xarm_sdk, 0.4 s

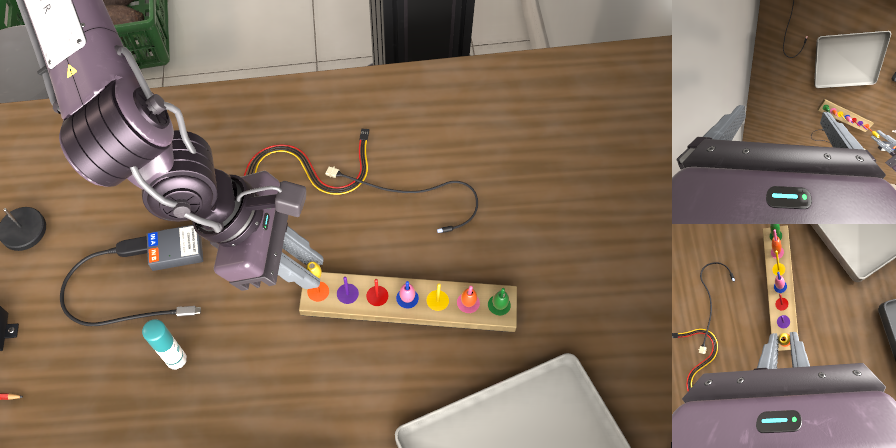R 461 -301 80, 18 46 -87, 94 -35 0, 17. L 627 76 292, 0 0 -100, 0 -100 0, 110. Camera 852 -297 873, -48 4 -87, 23 97 -8
right.set_servo_cartesian([460.5, -301.0, 79.6, 179.9, -29.5, 69.3])
right.set_gripper_position(128)
left.set_servo_cartesian([627.4, 75.7, 291.5, -179.9, 0.1, 0.0])
left.set_gripper_position(850)

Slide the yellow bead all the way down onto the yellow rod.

right.set_servo_cartesian([475.3, -261.6, 101.6, 180.1, -29.7, 69.3])
right.set_gripper_position(0)
left.set_servo_cartesian([627.2, 75.6, 291.5, -179.9, 0.1, 0.0])
